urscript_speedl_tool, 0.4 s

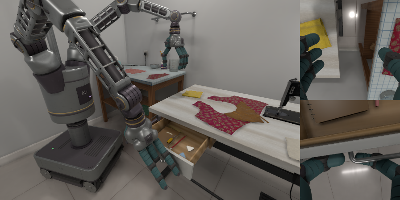R -26 519 505, 16 97 17, 62 3 -79, 20, tips 0 -26 208, 37 164 206, 0 23 210, -37 164 206. L 194 178 1158, 0 100 0, -74 0 68, 139, tips 0 86 232, 37 -82 235, 0 -82 235, -37 -82 235. Camera 514, -1 39 92, 100 2 0

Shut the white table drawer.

speedl(in_tool([0.163, -0.026, 0.038, 0.00, 0.00, 0.00]), a=5) # right
rq_move(229) # right
set_thumb([0.000, 0.000, 0.000]) # right
set_index([0.000, 0.000, 0.000]) # right
set_middle([0.000, 0.000, 0.000]) # right
set_ring([0.000, 0.000, 0.000]) # right
speedl(in_tool([0.000, 0.002, 0.000, 0.00, 0.00, 0.00]), a=5) # left
rq_move(79) # left
set_thumb([0.000, 0.000, 0.000]) # left
set_index([0.000, 0.000, 0.000]) # left
set_middle([0.000, 0.000, 0.000]) # left
set_ring([0.000, 0.000, 0.000]) # left
